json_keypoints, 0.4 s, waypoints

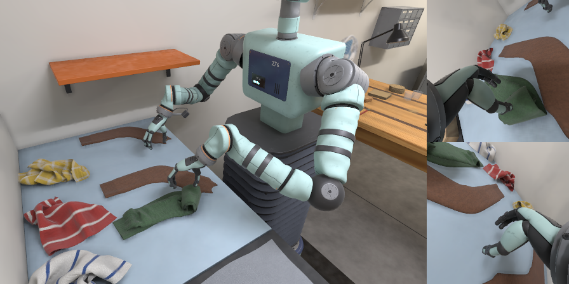R 415 -230 857, 1 0 -100, 98 18 0, 53, tips 12 6 104, 18 72 105, 4 72 105. L 449 61 881, 7 -4 -100, -88 46 -8, 49, tips 12 -9 104, 18 -70 105, 4 -70 105. Base. Camera 727 594 1414, -49 -69 -53, -83 56 3
{"right": {"points": [414.0, -230.0, 976.8, 378.8, -236.7, 856.6, 450.5, -223.8, 857.0], "thumb": [12.4, 6.4, 104.4], "index": [17.7, 71.7, 105.3], "middle": [3.5, 71.9, 105.2]}, "left": {"points": [440.8, 66.0, 1000.9, 418.2, 76.7, 878.6, 479.1, 44.7, 884.0], "thumb": [12.2, -8.7, 104.4], "index": [17.6, -70.2, 105.3], "middle": [3.7, -70.3, 105.4]}, "base": [0.0, 0.0, 0.000]}

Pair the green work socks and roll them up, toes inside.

{"right": {"points": [412.8, -229.0, 977.6, 377.6, -235.8, 857.5, 449.5, -222.9, 857.8], "thumb": [12.2, 6.2, 104.4], "index": [17.7, 71.9, 105.4], "middle": [3.6, 72.1, 105.2]}, "left": {"points": [402.6, 96.4, 974.1, 404.4, 94.0, 850.2, 452.7, 59.2, 867.0], "thumb": [12.6, -12.3, 104.4], "index": [17.6, -66.8, 105.3], "middle": [3.7, -67.2, 105.4]}, "base": [0.6, 0.9, -0.001]}
